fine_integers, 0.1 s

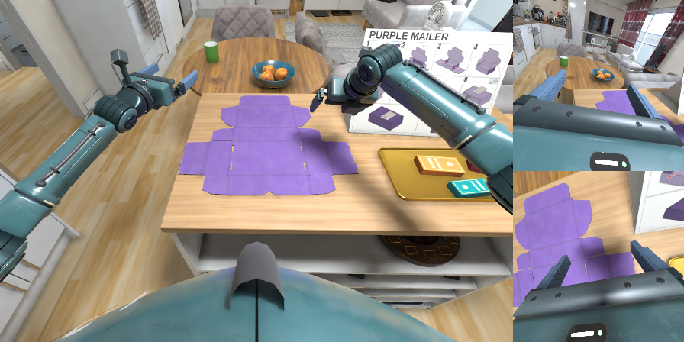R 672 -216 986, 54 9 -84, 2 -99 -10, 110. L 708 216 1074, 94 -34 -4, -34 -94 -1, 110. Base. Head 0 49. Camera 107 0 1366, 66 0 -75, 0 -100 0
67237,-21605,98563,-29189,192,-8561,11000,70824,21620,107421,20766,-3686,20066,11000,0,0,0,9,8490

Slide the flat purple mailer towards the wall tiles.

67250,-21594,98614,-29181,188,-8563,11000,71493,19281,105575,22662,-3942,18261,11000,3,9,0,31,8487
